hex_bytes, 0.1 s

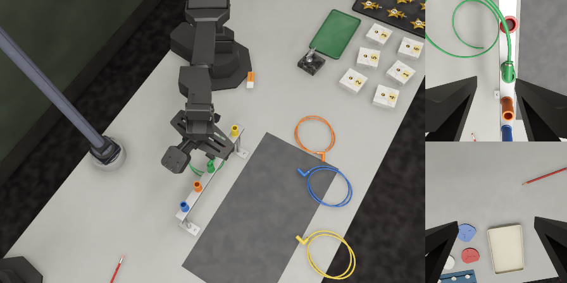R -457 798 -74, 4 100 6, 59 -7 80, 66. L -82 880 384, -3 100 1, 80 3 -60, 33. Camera 1968, -7 91 42, 100 7 0

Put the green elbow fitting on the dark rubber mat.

8008008008008008000007FB80481180180180D800
